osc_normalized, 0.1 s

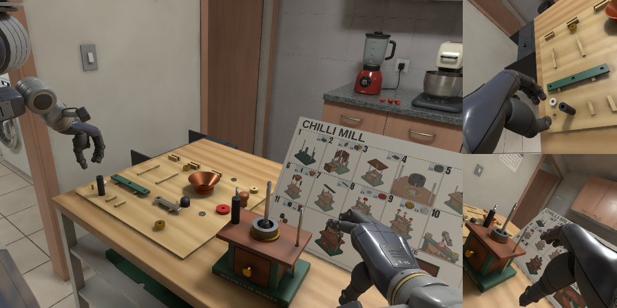R 580 -140 1034, 5 65 -75, 26 72 64, 96, tips 15 -12 123, 21 106 124, 4 106 125, -13 107 122, -28 104 102. L 192 446 988, 0 0 -100, -65 -76 0, 28, tips 15 -25 124, 23 -68 125, 6 -68 126, -10 -41 66, -21 -39 60. Base. Camera 269 -473 1392, 31 86 -40, 94 -33 3

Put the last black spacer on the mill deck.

[0.000, 0.000, 0.000, 0.000, 0.000, 0.000, -1.00, 0.000, 0.000, 0.000, 0.000, 0.000, 0.000, 0.000, 0.000, 0.000, 0.000, 0.000, 0.000, 0.000, 0.000, 0.000, 0.020, -0.016, -0.038, 0.000, 0.001, 0.007, 0.41, 0.000, 0.000, 0.000, 0.000, 0.000, 0.000, 0.000, 0.000, 0.000, 0.000, 0.000, 0.000, 0.000, 0.000, 0.000, 0.000, 0.000, 0.000]
